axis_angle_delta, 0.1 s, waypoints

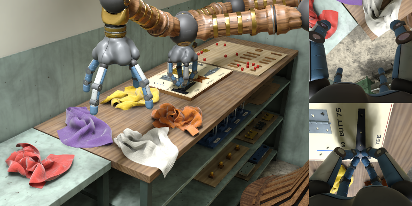R 604 158 57, -1 -5 -100, -66 75 -3, 16, tips 0 -18 179, 17 0 179, 0 18 179, -17 0 179. L 520 800 259, 0 0 -100, 0 -100 0, 195, tips 0 110 179, 110 0 179, 0 -110 179, -110 0 179. Base. Camera -95 1694 746, 43 -79 -43, -87 -49 2

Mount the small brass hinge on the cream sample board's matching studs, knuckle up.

right position: 0.7 -3.1 2.1; rotation: 0.08 -0.04 -1.00 4.5; gripper: 1.6; thumb: 0.0 0.0 0.0; index: 0.0 0.0 0.0; middle: 0.0 0.0 0.0; ring: 0.0 0.0 0.0
left position: 0.0 0.0 0.0; rotation: 0.77 -0.64 0.00 0.1
base: 0.0 0.0 0.0
